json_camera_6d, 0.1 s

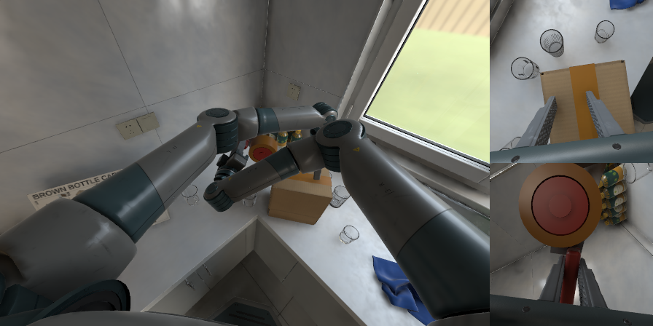R -14 -87 675, 23 -70 68, -56 48 68, 22. L 300 34 734, 20 71 67, -22 70 -68, 54. Base. Head 12 46. Camera 818, 0 -69 -72
{"right": {"position": [-0.014, -0.087, 0.675], "rotation": [0.797, 0.533, 0.285, -0.560, 0.475, 0.679], "gripper": 0.022}, "left": {"position": [0.300, 0.034, 0.734], "rotation": [0.953, 0.014, -0.301, -0.224, 0.701, -0.677], "gripper": 0.054}, "base": [0.000, 0.000, 0.000], "head": [0.208, 0.803]}

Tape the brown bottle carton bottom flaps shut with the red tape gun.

{"right": {"position": [-0.027, -0.081, 0.683], "rotation": [0.809, 0.522, 0.273, -0.543, 0.484, 0.686], "gripper": 0.000}, "left": {"position": [0.299, 0.042, 0.742], "rotation": [0.953, 0.013, -0.302, -0.224, 0.701, -0.677], "gripper": 0.051}, "base": [0.000, 0.000, 0.000], "head": [0.207, 0.803]}
